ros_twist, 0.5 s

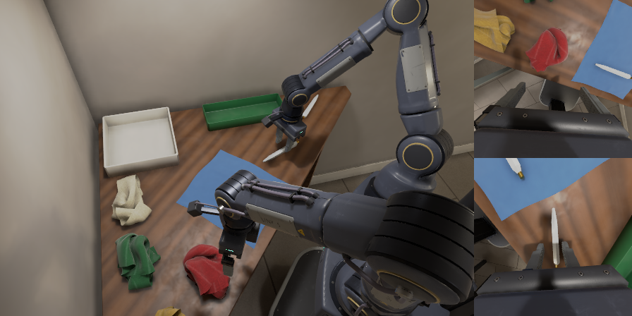R 424 -198 57, 0 0 -100, 92 -40 0, 36. L 360 234 161, 0 0 -100, 26 -97 0, 110. Base. Camera 223 521 889, 28 -55 -78, -86 -50 4

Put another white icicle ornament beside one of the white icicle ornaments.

right_twist: {linear: {x: -0.001, y: -0.023, z: -0.076}, angular: {x: 0.01, y: 0.00, z: -0.01}}
right_gripper: {position: 0.036}
left_twist: {linear: {x: 0.000, y: 0.000, z: 0.000}, angular: {x: 0.00, y: 0.00, z: 0.00}}
left_gripper: {position: 0.110}
cmd_vel: {linear: {x: 0.000, y: 0.000}, angular: {z: 0.000}}
